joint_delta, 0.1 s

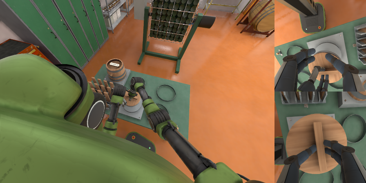R joints -51 40 45 27 -100 37, 427 295 195, 15 24 -96, 97 16 19, 16, tips 0 -17 145, 12 16 146, -12 16 146. L joints 17 -22 136 -24 -99 -125, 301 306 265, -4 -21 -98, 19 96 -22, 26, tips 0 22 146, 12 -21 146, -12 -21 146. Torso joints 784. Base. Camera 91 36 1003, 44 25 -86, 50 -87 0

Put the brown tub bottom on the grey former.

R502506486506502495485t500512495i500489496m500489496 L500500500500500500501t500500500i500500500m500500500 B500500500
